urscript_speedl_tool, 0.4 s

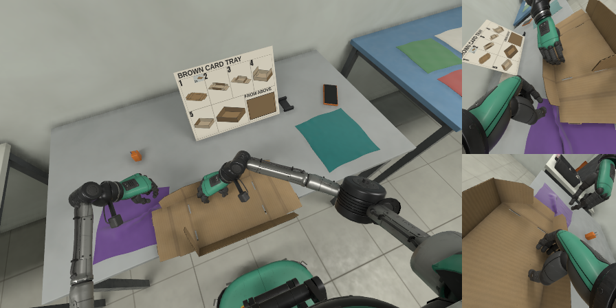R -89 776 276, 1 100 0, -97 1 -26, 50, tips 15 14 124, 21 79 125, 4 80 125, -12 80 122, -27 82 109. L -304 703 251, 0 100 0, -73 0 -68, 3, tips 15 -34 124, 16 -59 125, 6 -44 74, -10 -40 66, -22 -39 60. Base. Camera 1601, -3 86 51, 100 4 0

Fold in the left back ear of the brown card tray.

speedl(in_tool([0.075, -0.084, 0.000, 0.00, 0.00, 0.02]), a=5) # right
rq_move(118) # right
set_thumb([0.000, 0.000, 0.000]) # right
set_index([0.000, 0.000, 0.000]) # right
set_middle([0.000, 0.000, 0.000]) # right
set_ring([0.000, 0.000, 0.000]) # right
set_little([0.000, 0.000, 0.000]) # right
speedl(in_tool([-0.022, -0.070, 0.026, 0.00, 0.00, 0.25]), a=5) # left
rq_move(255) # left
set_thumb([0.000, 0.008, 0.003]) # left
set_index([0.000, -0.009, 0.002]) # left
set_middle([0.000, 0.001, 0.004]) # left
set_ring([-0.002, 0.000, 0.001]) # left
set_little([0.002, 0.000, 0.000]) # left
set_base([0.000, 0.000, 0.000])
